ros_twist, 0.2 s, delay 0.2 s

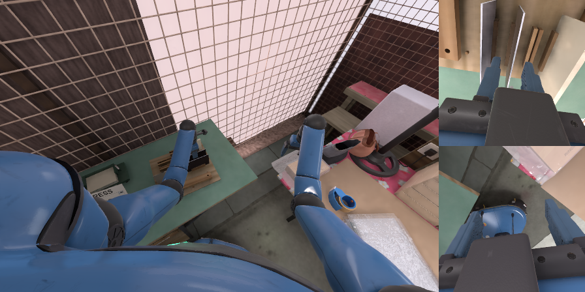R 617 -234 226, 0 0 -100, 0 -100 0, 94. L 575 289 114, 0 0 -100, 77 64 0, 34. Base. Camera 102 18 903, 57 14 -81, 24 -97 0

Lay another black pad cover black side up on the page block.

right_twist: {linear: {x: 0.000, y: 0.000, z: 0.000}, angular: {x: 0.00, y: 0.00, z: 0.00}}
right_gripper: {position: 0.094}
left_twist: {linear: {x: 0.001, y: 0.002, z: -0.004}, angular: {x: 0.00, y: 0.00, z: 0.00}}
left_gripper: {position: 0.034}
cmd_vel: {linear: {x: 0.000, y: 0.000}, angular: {z: 0.00}}
